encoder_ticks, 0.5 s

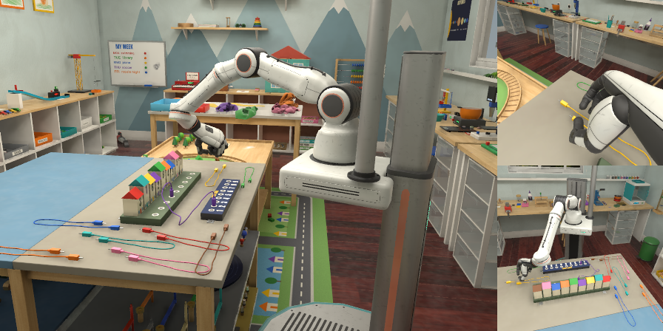R joints 9 66 61 -71 88 142, 712 -292 845, 27 -38 -88, -82 -57 -1, 9, tips 24 45 155, 25 89 156, 9 62 105, -14 57 94, -30 55 84. Torso joints 576. Base. Camera -274 1303 1338, 43 -86 -28, -89 -45 2
2149,2796,2738,1242,3045,3658,9,24,45,155,25,89,156,9,62,105,-14,57,94,-30,55,84,576,0,0,2048

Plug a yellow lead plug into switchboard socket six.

2150,2899,2645,1247,3064,3683,9,24,45,154,25,89,157,9,62,106,-14,57,93,-30,55,84,576,0,0,2048
